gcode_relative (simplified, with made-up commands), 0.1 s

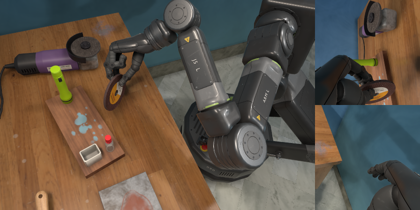R 431 73 214, 0 0 -100, 100 0 0, 96, tips 15 -12 123, 21 106 124, 4 106 125, -13 107 122, -28 104 102. L 367 514 120, -1 61 -79, -100 -3 -1, 1, tips 15 -40 124, 23 -55 125, 6 -56 124, -10 -43 56, -22 -42 51. Camera 119 846 628, 21 -51 -83, -88 -47 7

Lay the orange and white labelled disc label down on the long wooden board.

T2 G91 G1 X4.3 Y9.1 Z-0.3 A-1.1 B-4.8 C5.2 S0.0
